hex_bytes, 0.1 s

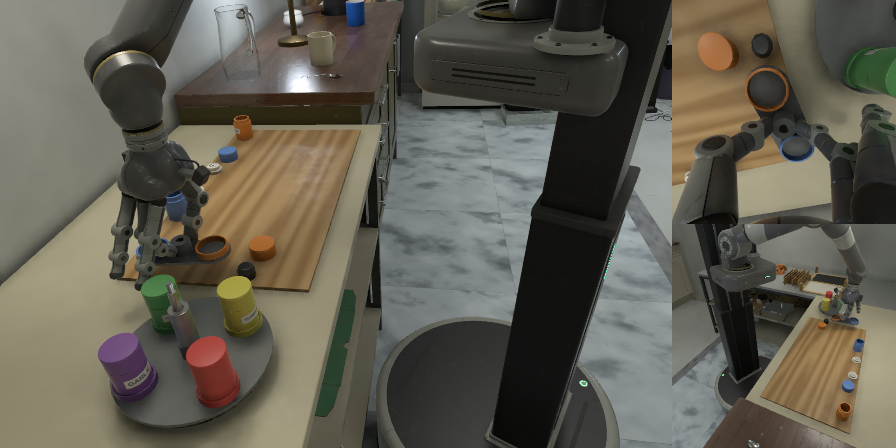R -302 447 643, 0 100 0, -49 0 -87, 25, tips 0 -25 175, 30 107 171, 0 23 177, -30 106 172. Base. Camera 533, -4 56 83, 100 8 0

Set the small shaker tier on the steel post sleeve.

85085571E80880372CEE480080080080080080080080E80E8007F180A800800800
